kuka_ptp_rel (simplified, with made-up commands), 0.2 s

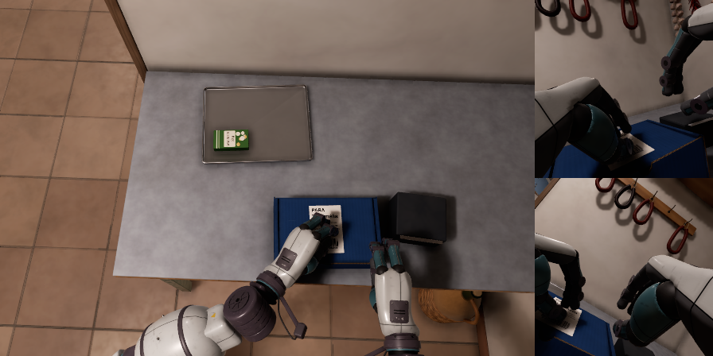R joints 89 60 -53 130 0 -65 72, 796 -222 163, 74 0 -67, 67 0 74, 20, tips 21 38 153, 30 78 154, 6 78 154. L joints 90 27 -56 107 16 -42 66, 845 -126 109, 43 -60 -67, -77 15 -62, 9, tips 22 -44 153, 30 -73 154, 6 -73 154. Torso joints 270. Base. Camera 633 12 1044, 35 0 -94, 3 -100 1

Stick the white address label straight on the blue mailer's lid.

R: PTP_REL {A1 -0.11, A2 1.93, A3 1.06, A4 -0.19, A5 1.54, A6 1.74, A7 -0.07}
R: GRIP(37.6)
R: SET_thumb({thumb_x -0.1, thumb_y -6.8, thumb_z 0.0})
R: SET_index({index_x 0.0, index_y 6.9, index_z 0.0})
R: SET_middle({middle_x 0.0, middle_y 7.0, middle_z 0.5})
L: PTP_REL {A1 -0.76, A2 -0.31, A3 0.43, A4 1.57, A5 -1.57, A6 -2.26, A7 0.63}
L: GRIP(54.6)
L: SET_thumb({thumb_x -0.2, thumb_y 11.5, thumb_z -1.9})
L: SET_index({index_x 0.0, index_y -6.8, index_z 0.0})
L: SET_middle({middle_x 0.0, middle_y -7.0, middle_z 0.0})
